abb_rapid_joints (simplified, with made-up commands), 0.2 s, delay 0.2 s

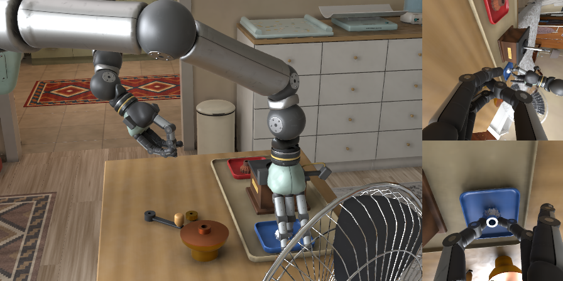R joints 95 49 -128 68 -61 12 -142, 584 -490 39, -1 -4 -100, -28 -96 4, 16, tips 0 -19 144, 23 89 140, 0 15 146, -23 85 143. L joints 86 12 -121 116 -11 -50 -70, 464 -169 118, 51 -61 -61, 39 -47 79, 0, tips 0 -2 138, 23 9 141, 0 -10 148, -23 8 141. Torso joints 826. Base. Camera -12 -1372 663, 40 83 -38, 90 -44 -1
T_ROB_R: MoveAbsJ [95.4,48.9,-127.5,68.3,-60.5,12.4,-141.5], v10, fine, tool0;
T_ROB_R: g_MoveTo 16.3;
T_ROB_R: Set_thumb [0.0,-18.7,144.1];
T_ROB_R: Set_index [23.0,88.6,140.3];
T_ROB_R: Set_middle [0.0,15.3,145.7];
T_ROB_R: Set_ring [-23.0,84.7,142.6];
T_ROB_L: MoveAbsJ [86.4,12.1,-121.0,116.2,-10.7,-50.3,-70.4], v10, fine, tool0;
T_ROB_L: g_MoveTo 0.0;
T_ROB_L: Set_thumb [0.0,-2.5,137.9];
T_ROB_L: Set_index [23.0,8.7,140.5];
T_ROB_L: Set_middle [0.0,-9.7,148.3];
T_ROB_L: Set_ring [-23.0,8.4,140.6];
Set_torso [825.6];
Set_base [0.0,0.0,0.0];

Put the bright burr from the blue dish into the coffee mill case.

T_ROB_R: MoveAbsJ [99.3,49.8,-127.2,70.7,-64.1,12.5,-141.3], v150, fine, tool0;
T_ROB_R: g_MoveTo 1.6;
T_ROB_R: Set_thumb [0.0,-11.4,141.9];
T_ROB_R: Set_index [23.0,89.0,140.2];
T_ROB_R: Set_middle [0.0,2.5,140.9];
T_ROB_R: Set_ring [-23.0,84.6,142.7];
T_ROB_L: Set_thumb [0.0,-1.4,138.0];
T_ROB_L: Set_index [23.0,2.1,144.7];
T_ROB_L: Set_middle [0.0,-1.3,145.6];
T_ROB_L: Set_ring [-23.0,2.3,144.7];
Set_base [-0.1,0.1,0.0];
